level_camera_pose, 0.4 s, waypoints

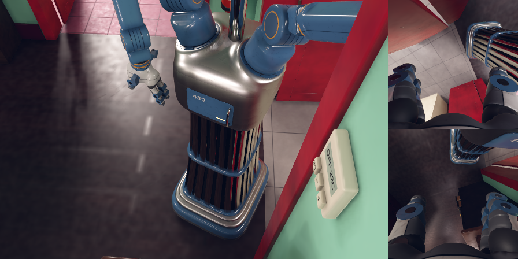R -180 889 757, 0 100 0, 88 0 -47, 100, tips 0 -59 121, 15 64 120, -15 64 120. L 446 1019 615, 0 100 0, -88 0 47, 115, tips 0 72 116, 15 -71 117, -15 -71 117. Camera 2105, -2 83 56, 100 3 0
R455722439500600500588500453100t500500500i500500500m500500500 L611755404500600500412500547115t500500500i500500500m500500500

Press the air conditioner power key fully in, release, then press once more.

R455722439500600500588500453000t500567487i497463505m500463505
